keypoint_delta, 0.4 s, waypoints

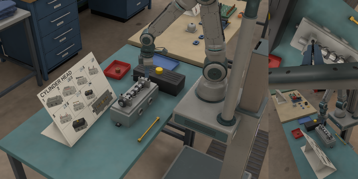R 65 966 1366, -1 100 0, 7 0 -100, 5. Camera 1144, 0 61 79, 100 0 0

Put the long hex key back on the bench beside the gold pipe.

R500498499500499496502499505
